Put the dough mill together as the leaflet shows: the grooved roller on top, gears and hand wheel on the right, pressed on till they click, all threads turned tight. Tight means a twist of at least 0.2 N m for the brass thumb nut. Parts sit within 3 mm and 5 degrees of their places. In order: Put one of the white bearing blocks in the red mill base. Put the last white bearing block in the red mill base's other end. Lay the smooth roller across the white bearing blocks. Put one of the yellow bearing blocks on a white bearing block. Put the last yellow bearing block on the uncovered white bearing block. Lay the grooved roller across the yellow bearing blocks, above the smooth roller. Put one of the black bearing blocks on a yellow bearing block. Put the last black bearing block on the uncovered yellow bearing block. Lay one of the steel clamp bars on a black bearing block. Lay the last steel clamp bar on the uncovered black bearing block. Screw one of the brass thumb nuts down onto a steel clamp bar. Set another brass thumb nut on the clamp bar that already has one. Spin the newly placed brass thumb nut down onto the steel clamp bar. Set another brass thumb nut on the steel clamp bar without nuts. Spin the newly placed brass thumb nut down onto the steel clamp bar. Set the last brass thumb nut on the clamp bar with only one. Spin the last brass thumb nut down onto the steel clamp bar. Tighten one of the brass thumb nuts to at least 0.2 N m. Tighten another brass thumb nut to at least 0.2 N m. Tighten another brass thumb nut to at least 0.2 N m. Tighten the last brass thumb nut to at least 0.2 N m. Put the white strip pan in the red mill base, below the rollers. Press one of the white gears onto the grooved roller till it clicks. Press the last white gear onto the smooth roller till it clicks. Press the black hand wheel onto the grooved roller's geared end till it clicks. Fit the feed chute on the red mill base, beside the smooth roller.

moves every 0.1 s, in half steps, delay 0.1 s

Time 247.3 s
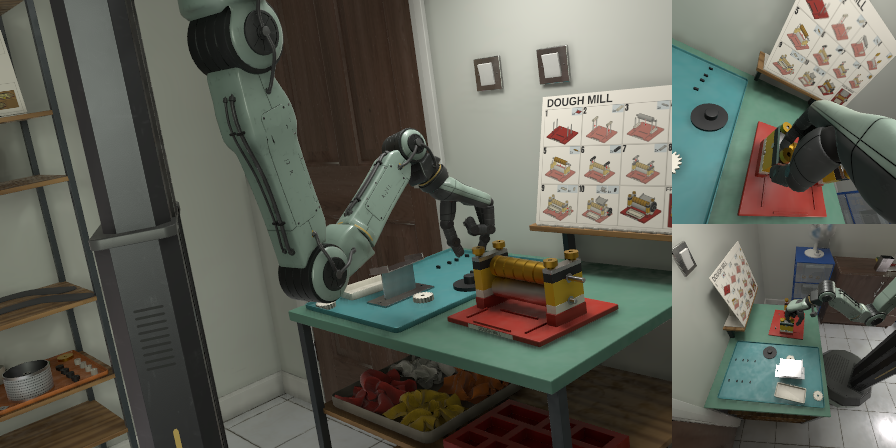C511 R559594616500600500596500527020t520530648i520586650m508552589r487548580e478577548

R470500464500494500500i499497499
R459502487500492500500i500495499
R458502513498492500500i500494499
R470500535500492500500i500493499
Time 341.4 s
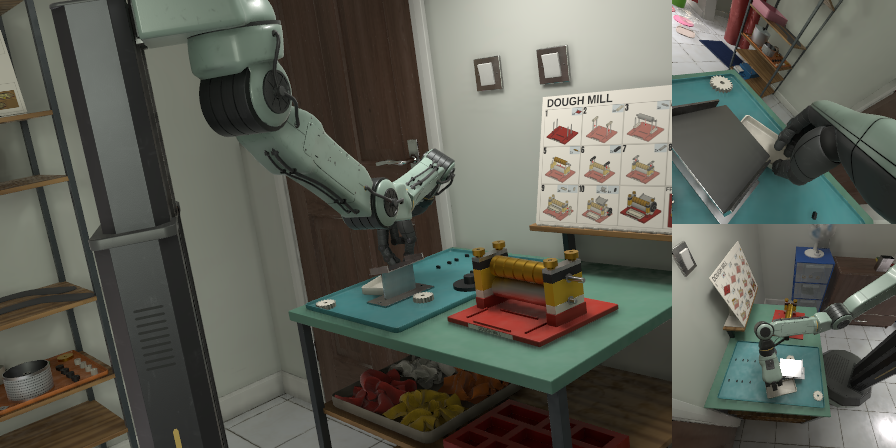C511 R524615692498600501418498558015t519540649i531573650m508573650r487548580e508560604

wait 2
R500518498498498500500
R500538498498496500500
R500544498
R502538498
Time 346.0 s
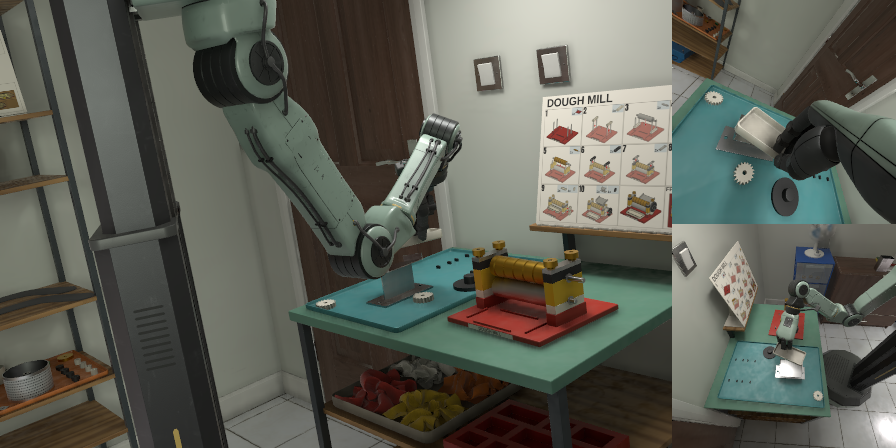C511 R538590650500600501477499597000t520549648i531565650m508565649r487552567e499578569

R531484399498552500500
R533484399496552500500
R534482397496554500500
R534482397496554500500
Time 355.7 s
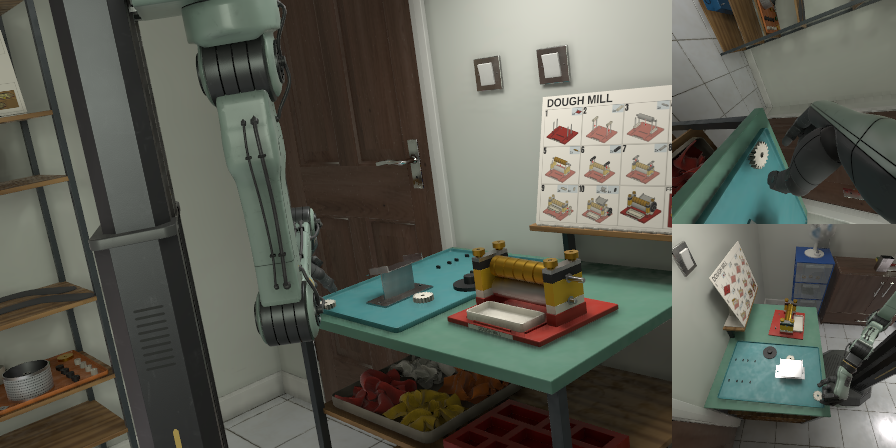C511 R474616667546578541435498576032t519521649i520591650m508553589r487548580e466589539

R502522500
R502542500
R502548500500500502500
R502542500t500502500i499498500
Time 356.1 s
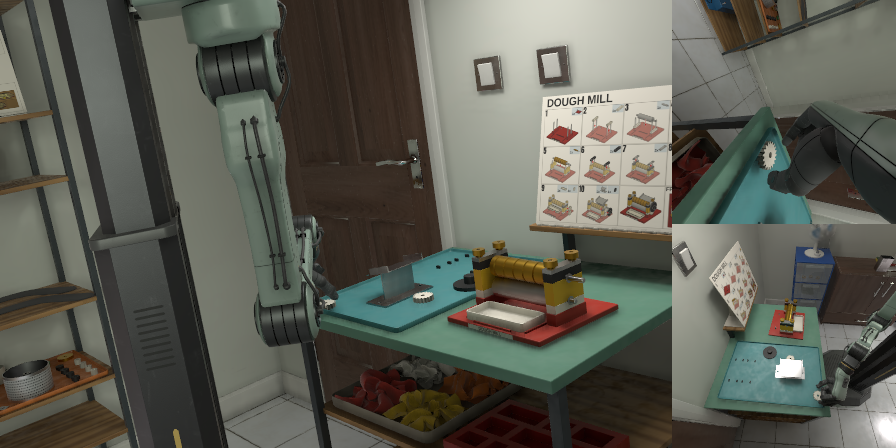C511 R474623667546579541435498576032t519521649i520591650m508553589r487548580e466589538

R500526502500500500500t500503500i500497500
R496508504t501509499i501492499m500500498r500500498
Rt501501500i500498500m500500501r499500500
R500502502t501507499i500493499m500500499r500500499
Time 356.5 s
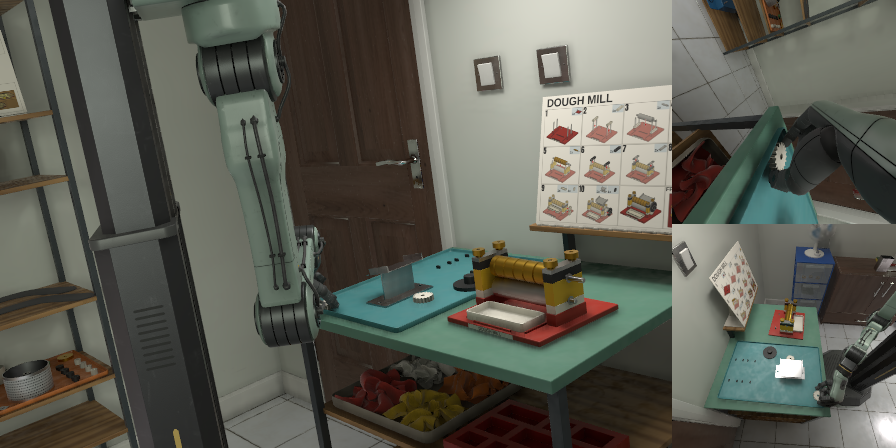C511 R473626667546579541435498576025t519526648i520586650m508552588r486548579e466589538

Rt501500500i499500500m500500501r500500501
Rt501503500i500496500
Rt501502500
Rt501509499i501490498m500500498r500500498
Rt502515497i502484496m500500496r500500496
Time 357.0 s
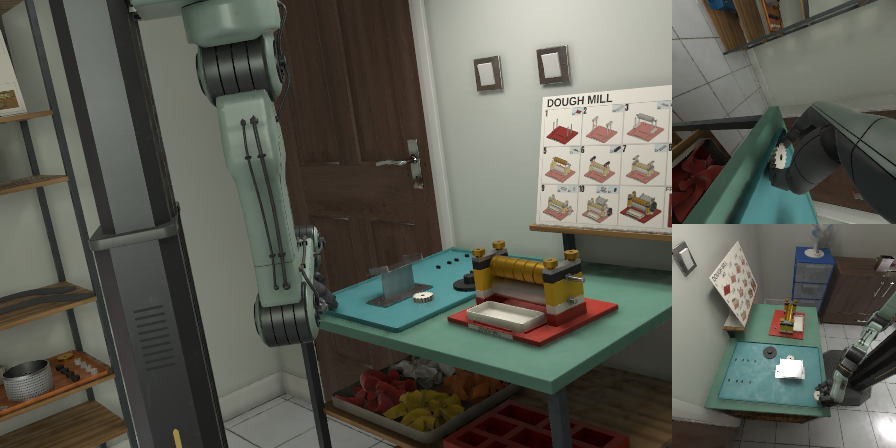C511 R473626667546579541435498576023t519526648i520584650m508552589r486548579e466589538

Rt502517496i502484496
Rt502518496i502484496m500500496r500500496
Rm500500496r500500497
Rm500500496r500500497
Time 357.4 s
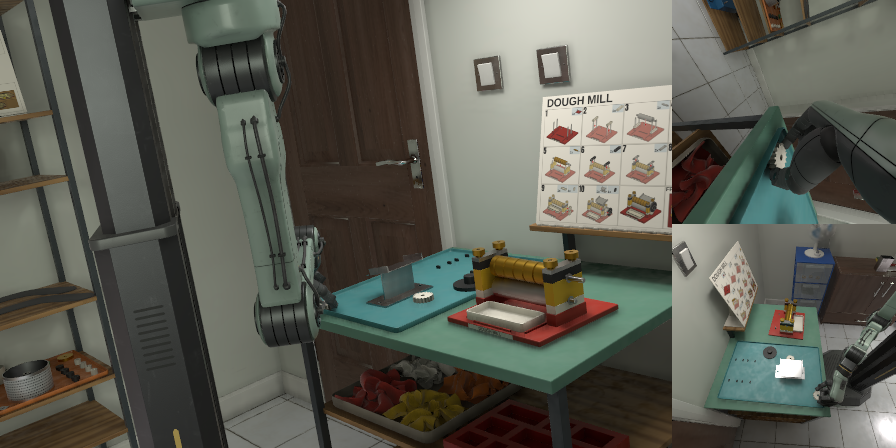C511 R474626667546579541435498576021t518527648i520583649m508552583r486548574e466589538

Rm500500496r500501497
hold
R500496500m500500496r500501497
R502478500
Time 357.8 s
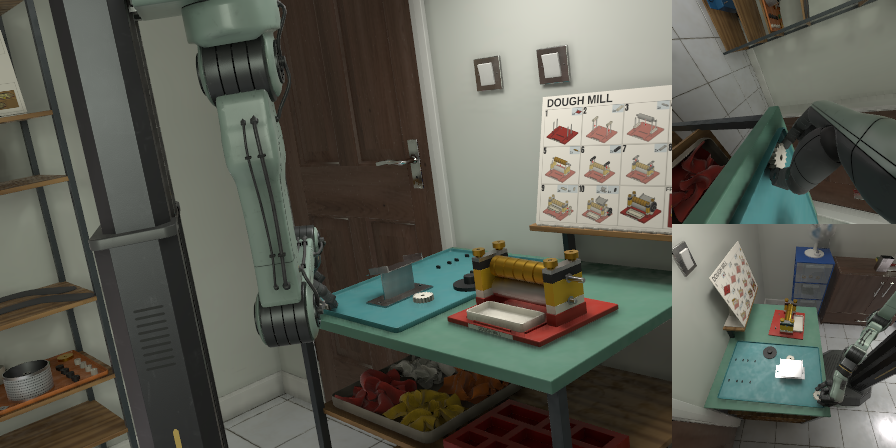C511 R473626667546579541435498576021t519527648i520583649m508552579r486550571e466589538

R509456495500502502500t502512498i501490498m500501497r500501497
R526438483499506508500t502507499i501494499
R544434467498508514500t501508499i501493499m500501499r500502498
R564448453498512520500t501510498i501491498
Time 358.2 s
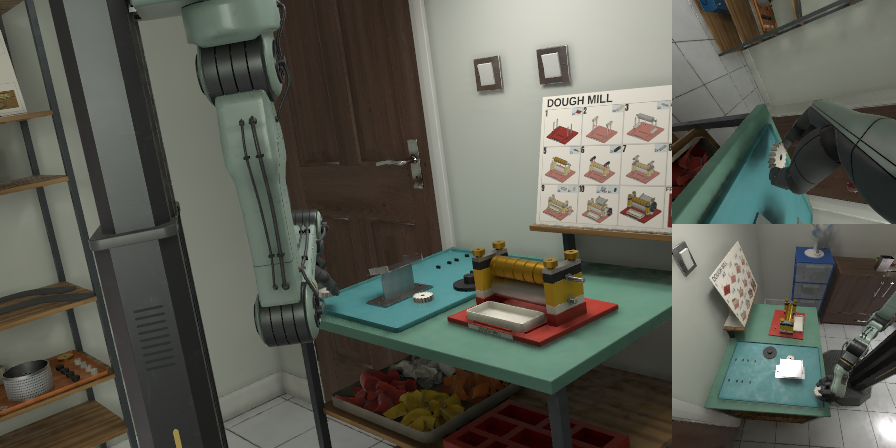C511 R477616665544581540438496578023t520527648i520584650m508553576r486551568e466589538

R577466444497516526500t500512498i501489498
R583476441499516526500t501514497i502487497
R581480441499516524500t501516497i502484497
R579480440499516524500t501517496i502483496
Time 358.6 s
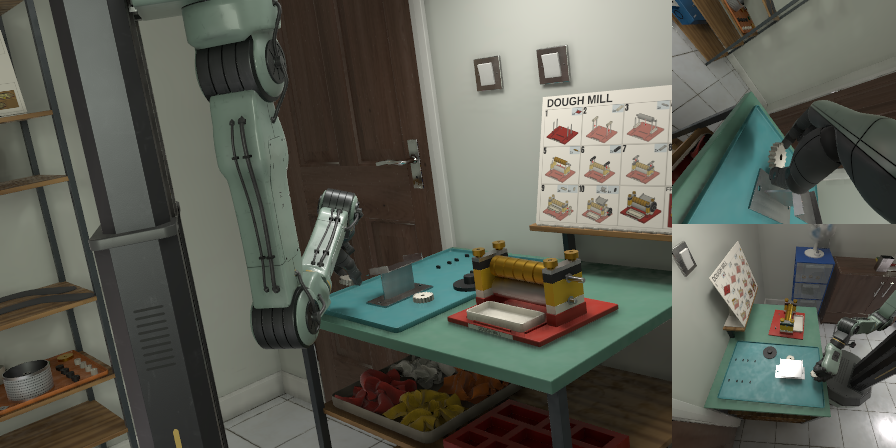C511 R495608650530589535449484585022t519528648i520583650m508554576r486552567e465589533

R579480442501516524500
R577482442502516522500
R577482442502516522500
R577482442504516523500
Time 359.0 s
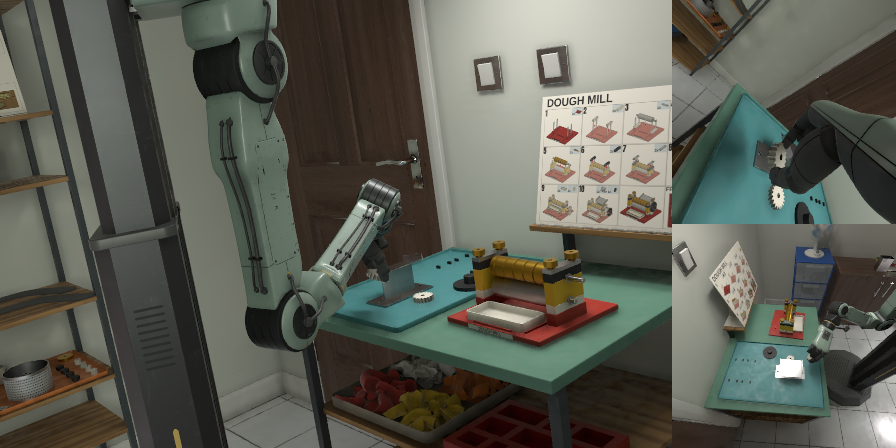C511 R512604638517592534463474589022t519528648i520583650m508554576r486552567e464589533

R577484442506516523500
R579484442506516523500
R583482439505516525500
R584482435507516525500
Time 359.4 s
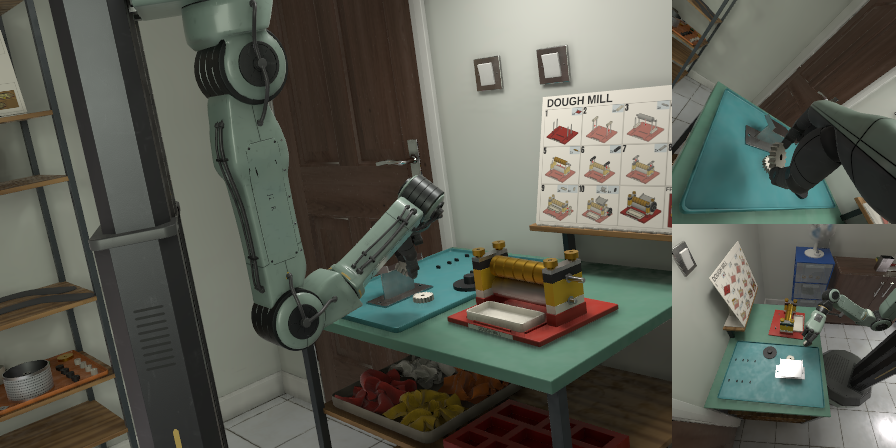C511 R528600625504592538479464591022t519528648i520583650m508554576r486552567e468589536

R586480435509518523500
R586482435511518523500
R584482435511516523500
R584482435512516521500
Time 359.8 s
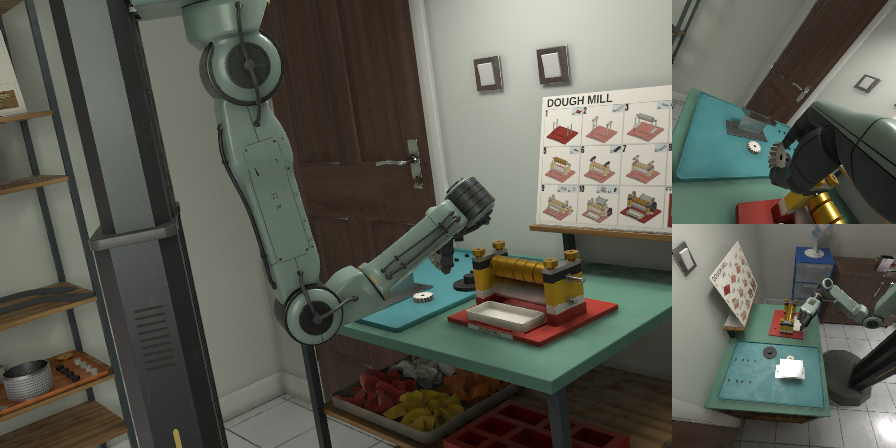C511 R546595611493588547498453588022t519528648i520583650m508554576r486552567e477589538

R584482435514518522500
R584482433514518522500
R584482433516516520500
R584482433516516520500
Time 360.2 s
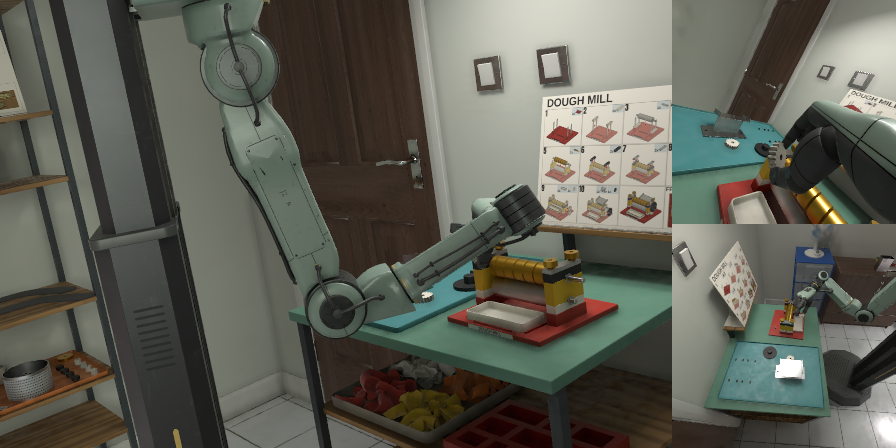C511 R564591597486580558517444581022t519528648i520583650m508554576r486552567e489587536

R582484435518518518500
R582484435518518518500
R582484435518516516500
R582484433521516514500
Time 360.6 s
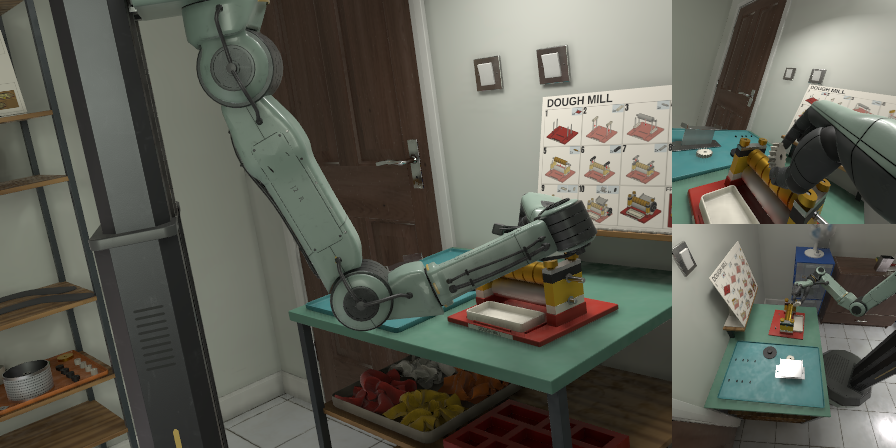C511 R579587585483570569533438571022t519528648i520583650m508554576r486552567e498584532

R580488432523518515500
R578498436521518514500
R569522443517516512500
R557544454515514510500
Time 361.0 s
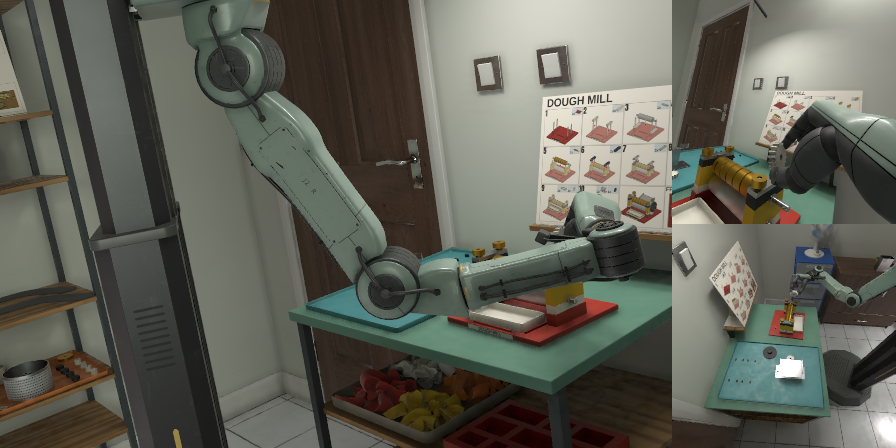C511 R598586570486555583549431554022t519528648i520583650m508554576r486552567e512578524

R538566470511510505500t500516497i503483496
R520580482506506503500
R509572493
R502552500
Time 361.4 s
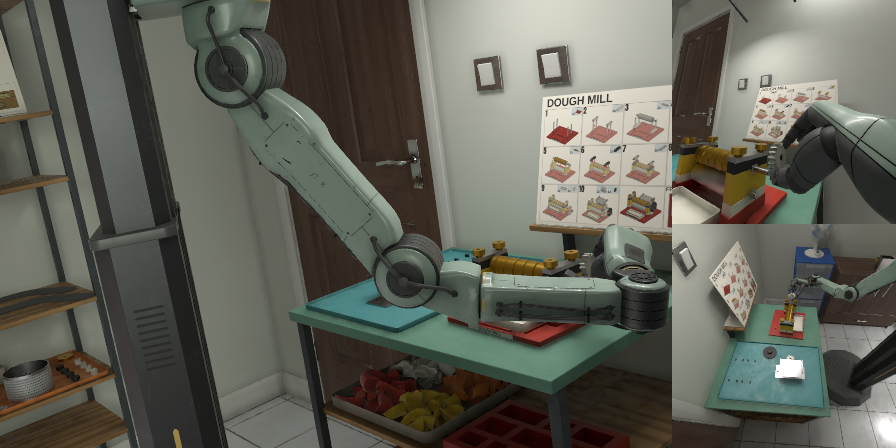C511 R604601565488548587553430547022t518528648i521583650m508554576r486552567e519573521

R500530502
Rt502515497i502486496
Rt501513498i501488497
Rt501507499i500493499
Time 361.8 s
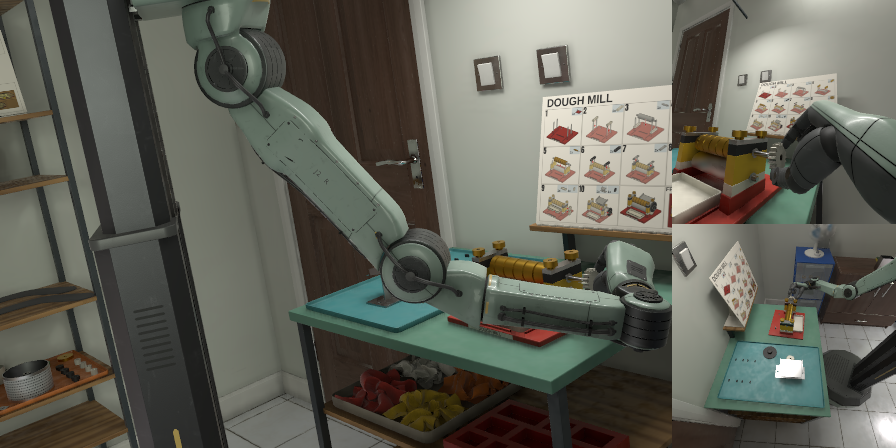C511 R604605565488549586553430547022t518527648i521583650m508554576r486552567e520572521

hold
Ri501493499
hold
hold
R493498507
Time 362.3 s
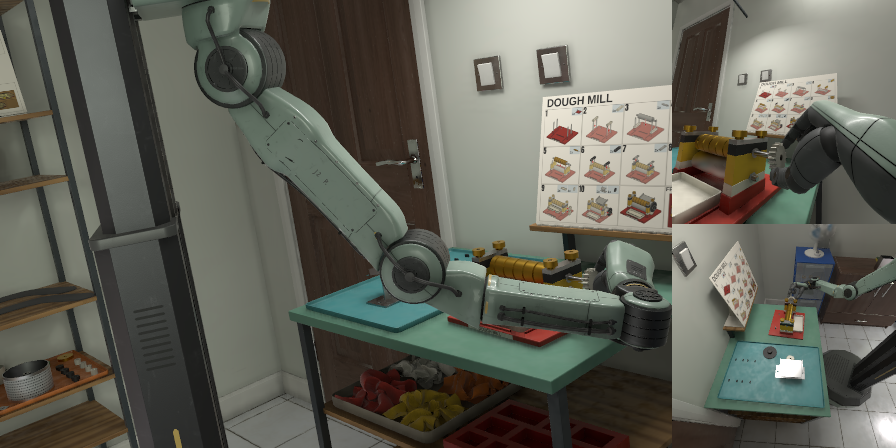C511 R604605565488549586553430547023t518527648i520584650m508554576r486552567e520573521

R488496515502498500500
R488498515
R493500511
R494504503
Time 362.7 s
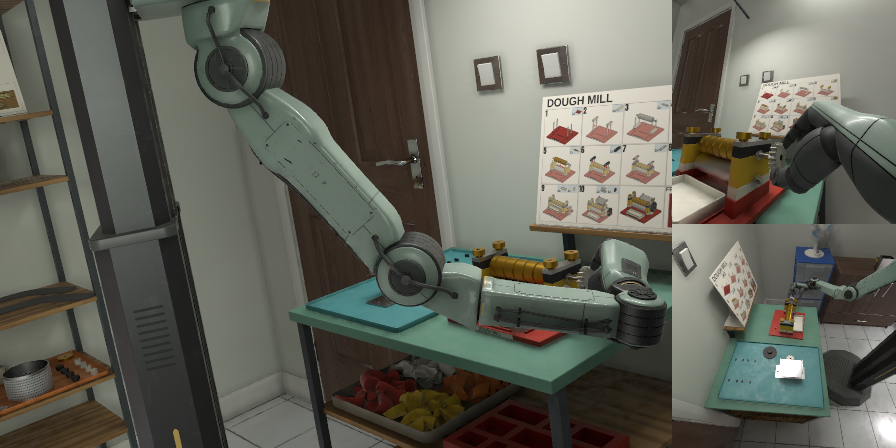C511 R602605568488549586553430547023t518527648i520584650m508554576r486552567e518574522

R494504499t502508499i501492498
R494506499t502510499i501490498
R496504500t502507499i501492499
R496504500504506502500i501491498
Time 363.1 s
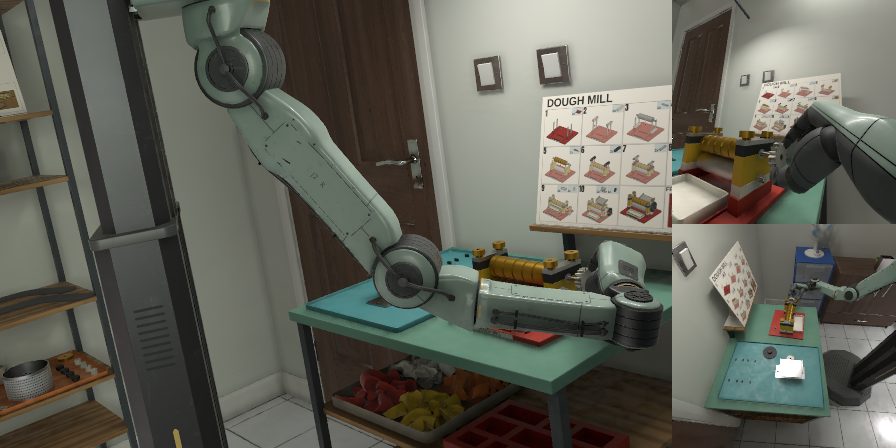C511 R601605568488549586553430547022t519528649i520585650m508554576r486552567e517575522

R496502502508510505500t501508498i502488497
R496500504509510507500t500510498i502486497
R498500504509510505500t500513497i502485497
R500500502506508503500t501515497i502485497
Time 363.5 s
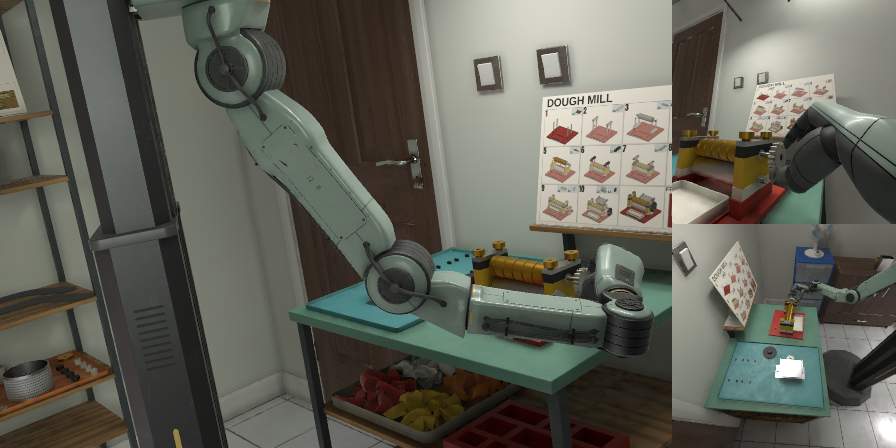C511 R601605568492544590559429540022t519527648i520583650m508554576r486552567e512577524

Rt501510498i502490498
Rt501507499i501493499
hold
R498500502
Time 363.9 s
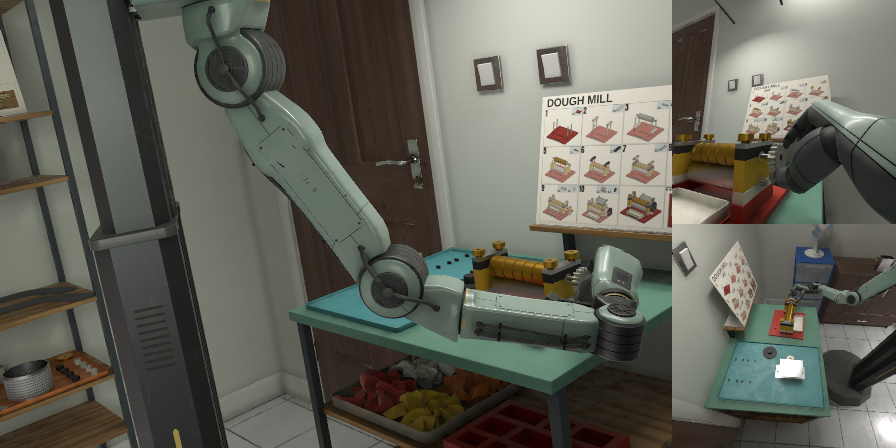C511 R601605569494542591560429537023t519527649i520584650m508554576r486552567e511578524

R493500511
R488500521
R485500525
R485500523
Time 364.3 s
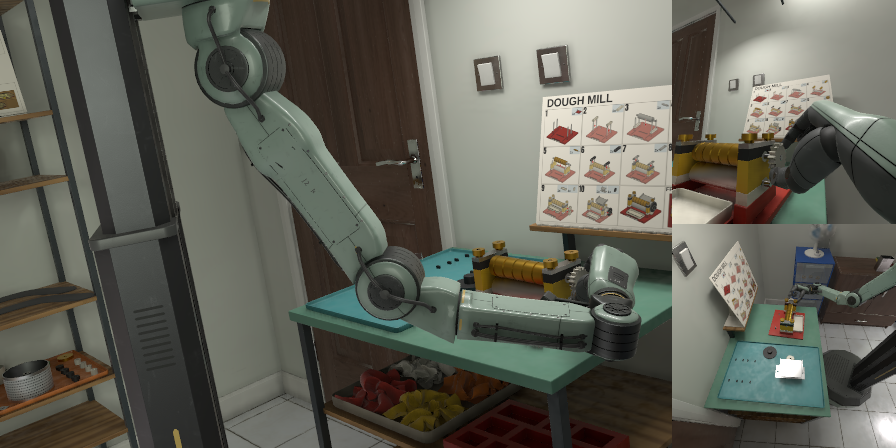C511 R599605571494542590560429537023t519527649i520584650m508554576r486552567e508580526

R488500517
R493500511
R495500509
R493500509t501508498i501492498
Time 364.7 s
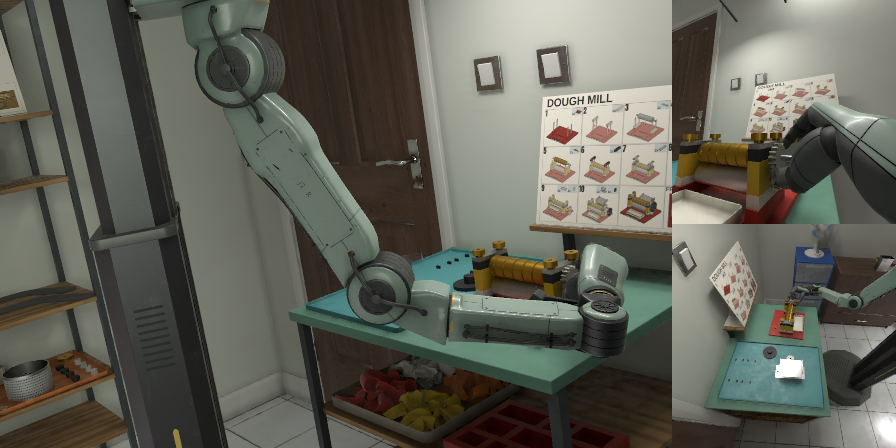C511 R597605575494542590560429537023t519527649i520584650m508554576r486552567e505581527

Rt501510498i501490498
Rt502512498i502488498
R500500500t503514498i502487497
R503500494t503516497i502485496
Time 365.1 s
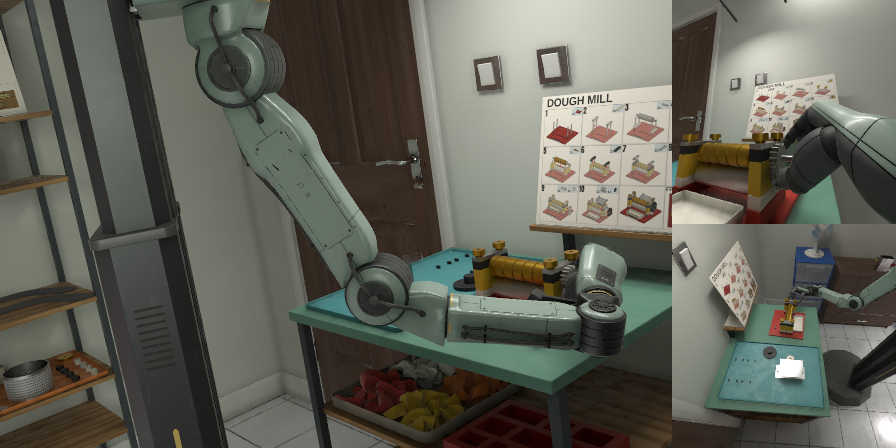C511 R597605575494542590560429537022t517527648i520583650m508554576r486552567e505581527

R505500492t503517496i503483496
R507500489t502514497i502486497
Rt501513498i502488498
Rt500507499i500493499
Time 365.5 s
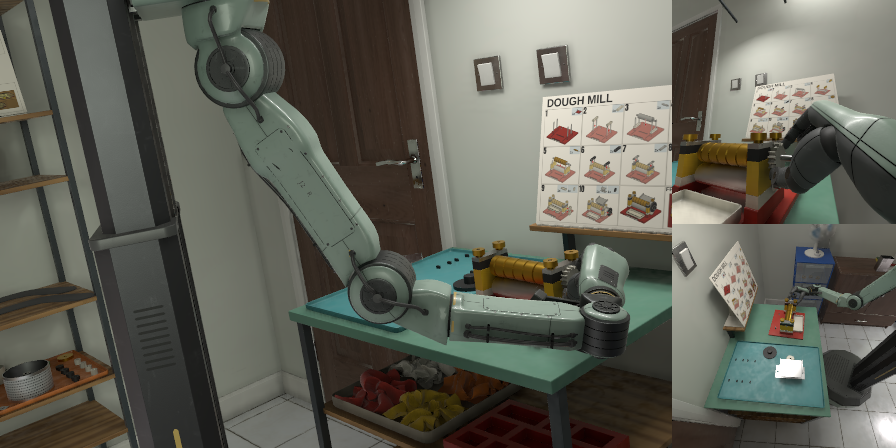C511 R597605574493542591560429537022t519528648i520583650m508554576r486552567e507580526

Rt500509498i501491498
Rt500511498i501489498
Rt501514497i502486497
R500498500t501516496i502485496
R498500502t500512497i501488497
R498500502t500504499i500496499
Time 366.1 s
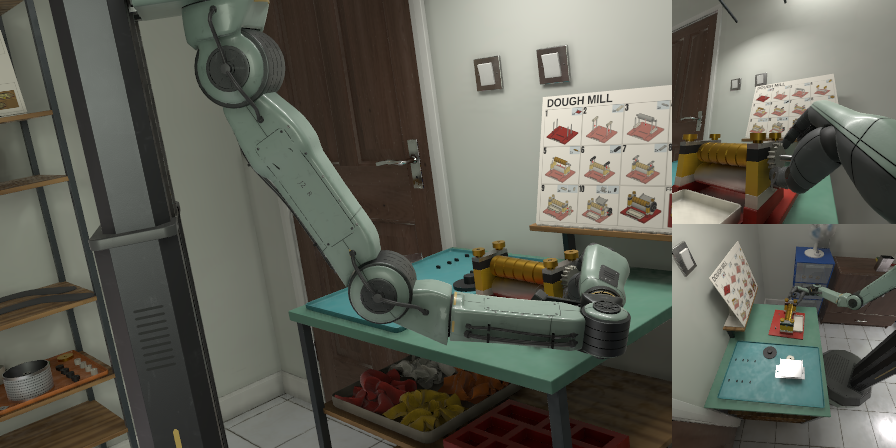C511 R597605574494542590560429537022t519528648i520583650m508554576r486552567e506581526

Rt500499500i500501500
hold
Rt501499500i500501500
Rt501499500i500501500
Rt501497500i500503500
Rt500494500i500507500m500499504r500498504
Rt500494500m500499507r500497507
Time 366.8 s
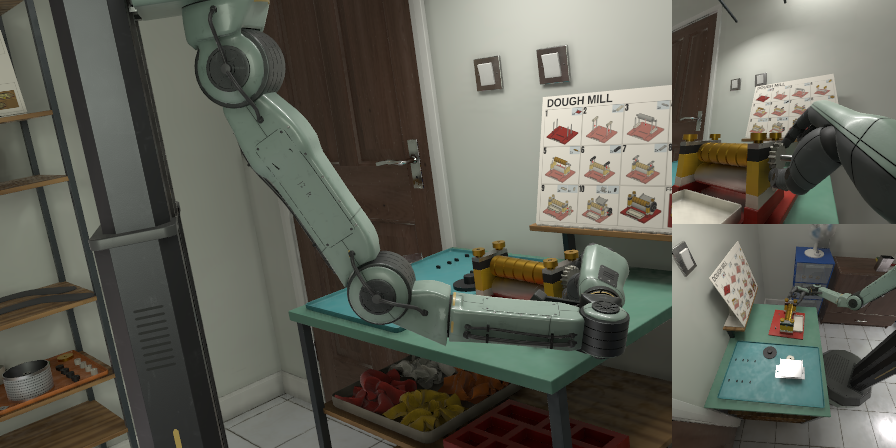C511 R597605574494542591560429537026t519525648i520586650m508554576r486552567e506581527

Rt500497500m500500507r500497509
Rm500500507r500499507
Rm500500507r500500505
Rr500500503
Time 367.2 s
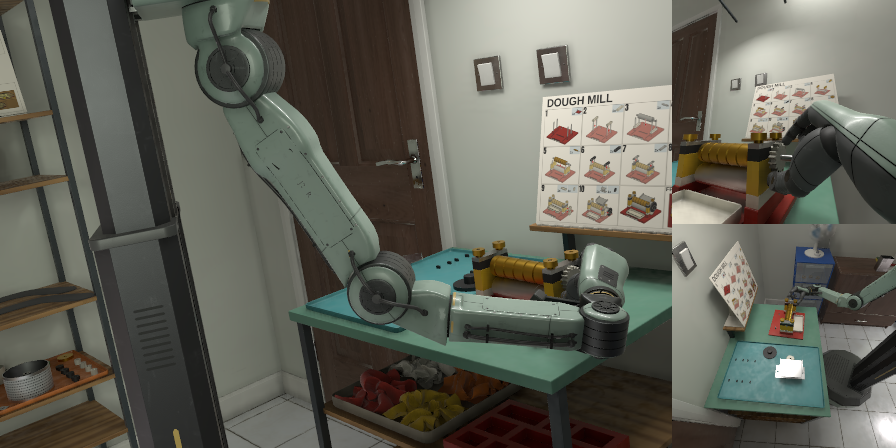C511 R597605574494542591560429537034t519520648i520593650m508553585r486549577e506581527

Rm500500503
Rr500500501
hold
hold
R512494485
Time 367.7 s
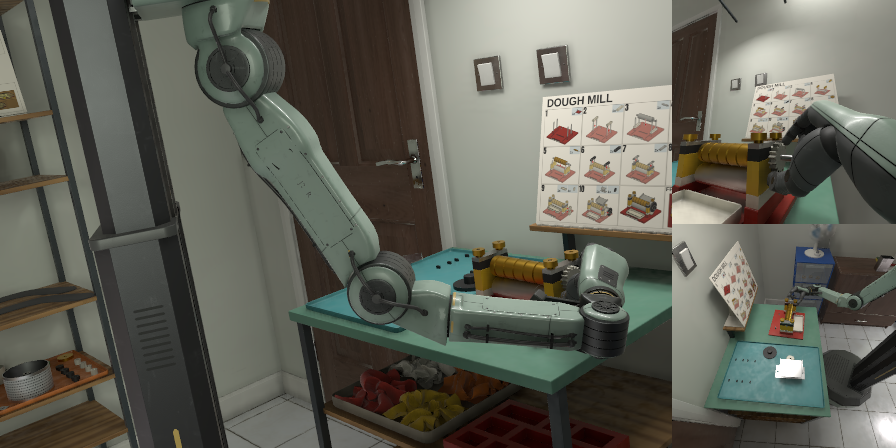C511 R597605574494542591560429537034t519520648i520593650m508552589r486549579e506581527

R521490470
R524488462
R520490468
R512492481
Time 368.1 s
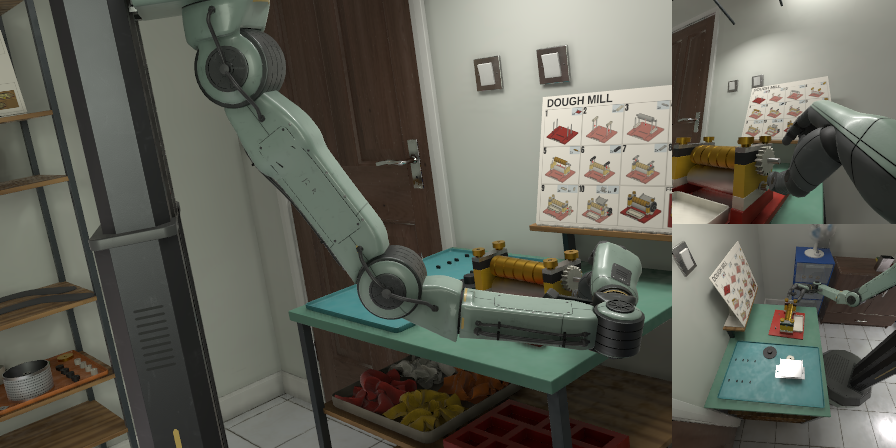C511 R602603567494542591560429537034t519520648i520593650m508552589r486549579e512578523

hold
hold
hold
hold
R500490500e500490500
